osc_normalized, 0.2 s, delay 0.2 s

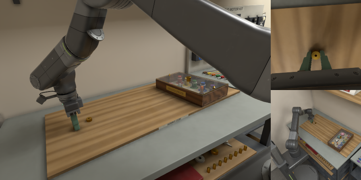R 630 366 28, 0 0 -100, 100 9 0, 22. Base. Camera 27 353 381, 85 -37 -38, -44 -90 -9

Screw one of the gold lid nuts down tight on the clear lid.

[-0.013, -0.065, 0.072, -0.002, 0.002, 0.014, 0.69, 0.000, 0.000, 0.000]
